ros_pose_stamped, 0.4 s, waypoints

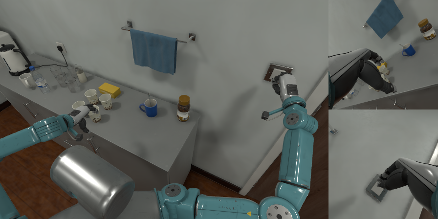R 394 -738 411, 78 -36 -51, 46 -22 86, 0, tips 15 40 125, 21 51 126, 4 50 125. L 550 21 254, 31 -17 -94, -82 45 -35, 81, tips 16 1 124, 21 -94 125, 4 -95 125. Camera -50 -167 857, 68 -17 -71, -27 -96 -3
right_pose: {position: {x: 0.3937, y: -0.7384, z: 0.4114}, orientation: {x: 0.732, y: 0.465, z: 0.270, w: 0.418}}
right_gripper: {position: 0.0000}
right_thumb: {thumb_x: 0.0151, thumb_y: 0.0396, thumb_z: 0.1250}
right_index: {index_x: 0.0213, index_y: 0.0509, index_z: 0.1258}
right_middle: {middle_x: 0.0040, middle_y: 0.0502, middle_z: 0.1251}
left_pose: {position: {x: 0.5501, y: 0.0207, z: 0.2543}, orientation: {x: -0.503, y: 0.846, z: -0.154, w: 0.089}}
left_gripper: {position: 0.0807}
left_thumb: {thumb_x: 0.0155, thumb_y: 0.0012, thumb_z: 0.1244}
left_index: {index_x: 0.0210, index_y: -0.0945, index_z: 0.1255}
left_middle: {middle_x: 0.0038, middle_y: -0.0945, middle_z: 0.1255}

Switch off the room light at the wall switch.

right_pose: {position: {x: 0.4237, y: -0.7717, z: 0.4074}, orientation: {x: 0.732, y: 0.465, z: 0.270, w: 0.418}}
right_thumb: {thumb_x: 0.0158, thumb_y: 0.0480, thumb_z: 0.1219}
right_index: {index_x: 0.0209, index_y: 0.0446, index_z: 0.1235}
right_middle: {middle_x: 0.0039, middle_y: 0.0478, middle_z: 0.1245}
left_pose: {position: {x: 0.5507, y: 0.0204, z: 0.2541}, orientation: {x: -0.499, y: 0.849, z: -0.148, w: 0.089}}
left_gripper: {position: 0.0803}
left_thumb: {thumb_x: 0.0160, thumb_y: 0.0016, thumb_z: 0.1246}
left_index: {index_x: 0.0205, index_y: -0.0954, index_z: 0.1255}
left_middle: {middle_x: 0.0037, middle_y: -0.0943, middle_z: 0.1255}
